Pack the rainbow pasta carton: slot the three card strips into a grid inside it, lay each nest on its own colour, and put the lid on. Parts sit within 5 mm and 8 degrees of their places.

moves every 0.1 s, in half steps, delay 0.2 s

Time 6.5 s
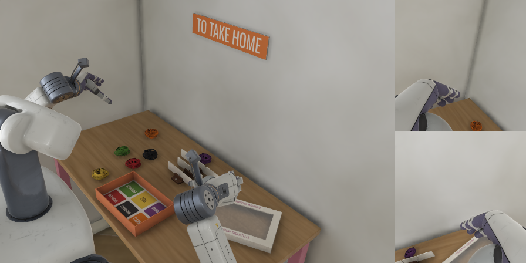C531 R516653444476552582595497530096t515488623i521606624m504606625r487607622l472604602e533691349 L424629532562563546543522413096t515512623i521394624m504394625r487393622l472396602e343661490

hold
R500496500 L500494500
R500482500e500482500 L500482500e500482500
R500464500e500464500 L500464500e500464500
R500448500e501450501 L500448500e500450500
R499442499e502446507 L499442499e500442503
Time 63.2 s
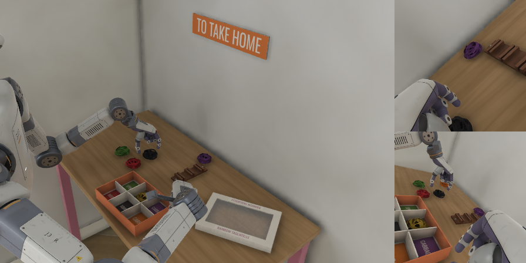C531 R486694465472591532509469595006t515532625i515562625m507543574r490540566l478539559e462650354 L455709566503600494413500451047t515496624i515410625m506456574r490460566l478461559e362698536

L499500526
L499498510501496499500
hold
hold
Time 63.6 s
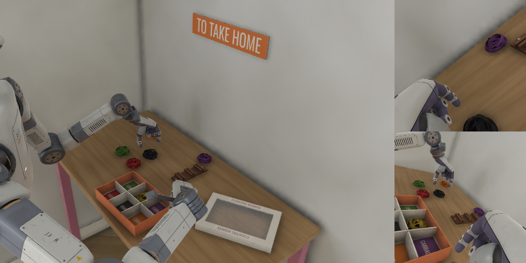C531 R486694465472591532509469595006t515532625i515562625m507543574r490540566l478539559e462650354 L455709577504600494417500444047t515496624i515410625m506456574r490460566l478461559e363696539

hold
L501518499
L501534499
L500550497
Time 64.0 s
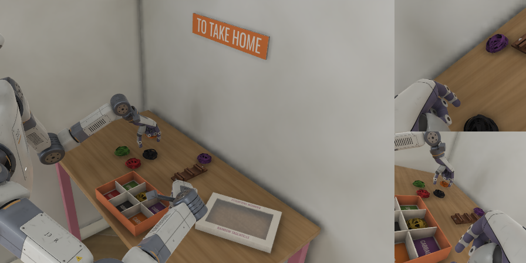C531 R486694465472591532509469595006t515532625i515562625m507543574r490540566l478539559e462650354 L455709577505600494418500443047t515496624i515410625m506456574r490460566l478461559e363696539

L501554499
L500552500
L500542500
L500524500
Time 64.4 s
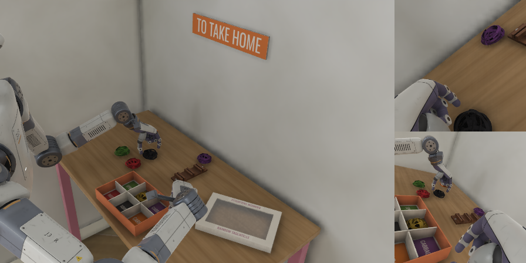C531 R486694465472591532509469595006t515532625i515562625m507543574r490540566l478539559e462650354 L455718576504600494418500443047t515496624i515410625m506456574r490460566l478461559e361697537

hold
hold
Lt500495500i500506500
hold
Li500506500
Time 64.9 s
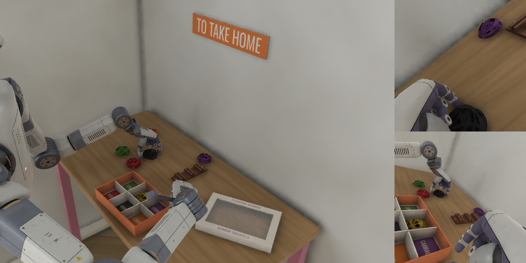C531 R486694465472591532509469595006t515532625i515562625m507543574r490540566l478539559e462650354 L455723576504600494418500443047t515496624i515410625m506456574r490460566l478461559e360698535

Lt500501500i500501500
Lt500496500i500505500m500500499r500500499
Lt500494500i500506500m500500497r500500497l501500497
hold
Lt500493500i500506500m500500497r500500497
Lm500500497r500500497l500500498
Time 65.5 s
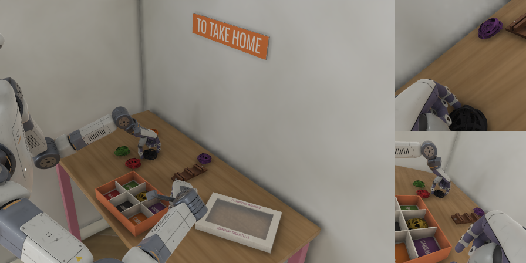C531 R486694465472591532509469595006t515532625i515562625m507543574r490540566l478539559e462650354 L455723576504600494418500443042t515493624i515416625m506456573r490460565l478461558e360698535

Lm500500497l500499498
Lm500500497r500499498
hold
L500492500
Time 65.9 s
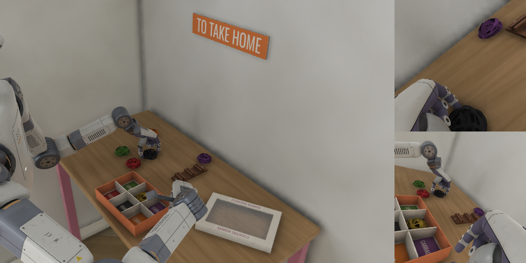C531 R486694465472591532509469595006t515532625i515562625m507543574r490540566l478539559e462650354 L455723576504600494418500443041t515492624i515417625m506456569r490460561l479460555e360698535

L500478500t501494500i501506500r500499499l500500499
L500452500
L498426496500502500500
L496424472501506501500
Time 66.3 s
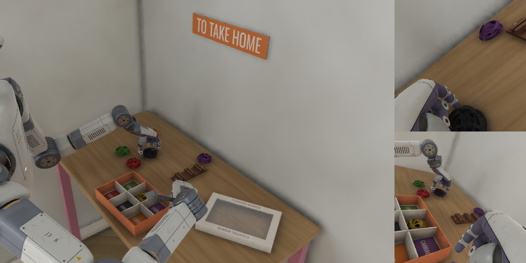C531 R486694465472591532509469595006t515532625i515562625m507543574r490540566l478539559e462650354 L455720576505600494418500443041t515492624i515417625m506456567r490459560l478460554e360698536

L491444433500514503500
L487476397499522501500
L485492379499526501500
L485500379500526500500
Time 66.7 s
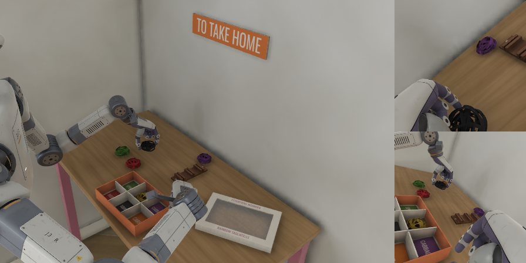C531 R486694465472591532509469595006t515532625i515562625m507543574r490540566l478539559e462650354 L454708568503600494414500448041t515492624i515417625m506456567r490459559l478460554e362697538

L485504379500524500500
L483506378497524500500
L482506379497526500500
L483504381499526501500e484514458
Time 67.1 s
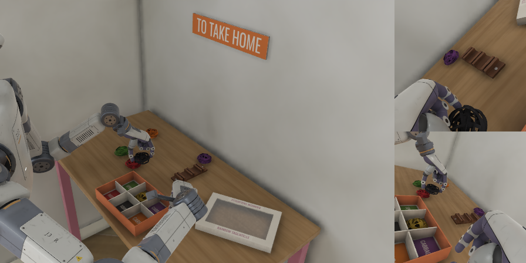C531 R486694465472591532509469595006t515532625i515562625m507543574r490540566l478539559e462650354 L451707544503600494407500464041t515492624i515417625m506456567r490459559l478460554e356700531

L485504382500526500500
L485504379500524500500
L485504379500526500500
L485504382499524501500
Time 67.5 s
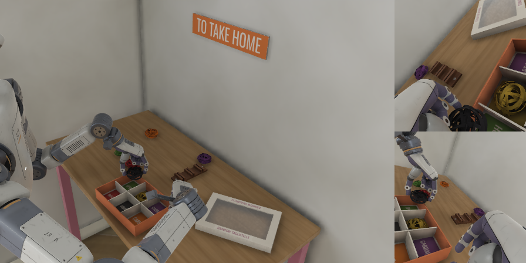C531 R486694465472591532509469595006t515532625i515562625m507543574r490540566l478539559e462650354 L447708520501600494402500480041t515492624i515417625m506456567r490459559l478460554e353703523

L487504386497524500500
L487502403499520499500e503502494
L490502427500516500500e505498512
L493502459500510500500e505498512
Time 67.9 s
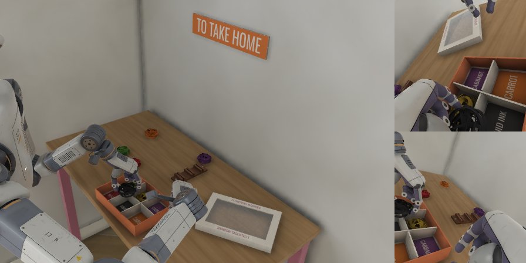C531 R486694465472591532509469595006t515532625i515562625m507543574r490540566l478539559e462650354 L444709497500600493400500497041t515492624i515417625m506456567r490459559l478460554e352705516

hold
L498500496
L500500500
hold
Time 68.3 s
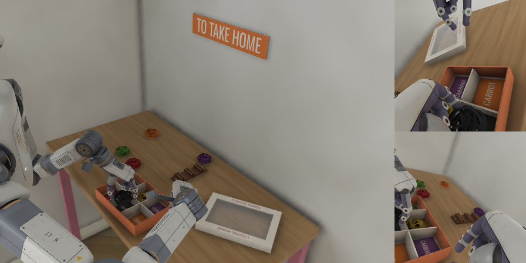C531 R486694465472591532509469595006t515532625i515562625m507543574r490540566l478539559e462650354 L443709489500600493400500503041t515492624i515417625m506456567r490459559l478460554e353704517

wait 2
L500510500
L500520500
L500530500
L501532501
